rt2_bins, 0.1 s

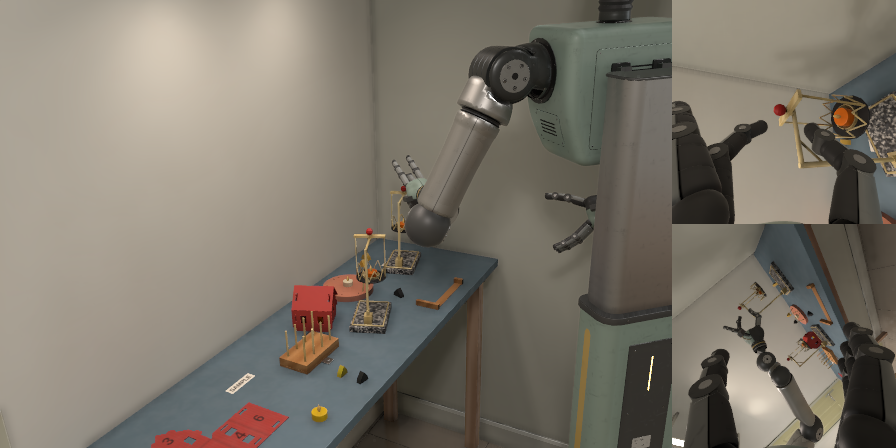R 314 -65 222, 56 75 -34, -61 10 -78, 126, tips 0 -75 145, 23 74 147, 0 74 147, -23 74 147. L 624 250 254, 97 1 -22, -22 -15 -96, 42, tips 0 33 145, 23 -100 132, 0 -27 146, -23 -98 133. Base. Camera -1167 870 871, 91 -20 -35, -23 -97 -5

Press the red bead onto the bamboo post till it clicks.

0 128 128 128 128 128 128 0 128 128 128 128 128 128 128 128 128 128 128 128 130 127 126 136 124 125 164 128 128 128 128 128 128 128 128 128 128 128 128 128 128 128
